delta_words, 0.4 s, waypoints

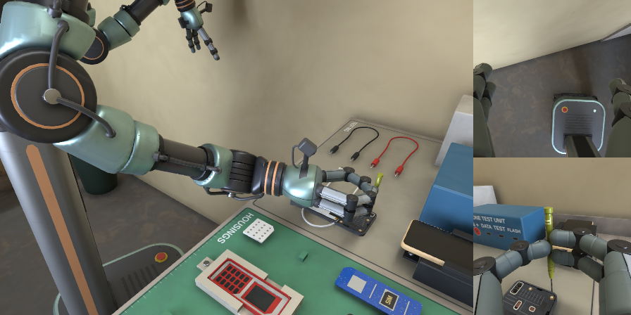R 224 309 403, 96 0 -28, -28 -2 -96, 0, tips 0 -10 130, 12 6 131, -12 6 131. L -106 238 1105, 31 93 20, 55 0 -84, 126, tips 0 75 145, 12 -74 147, -12 -74 147. Base. Camera 398, 0 51 86, 100 0 0

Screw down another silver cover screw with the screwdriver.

R right 1 down 1 away 4 ccw 39t500516492i500483487m500482483 L near 1 tipaway 0 B500500500
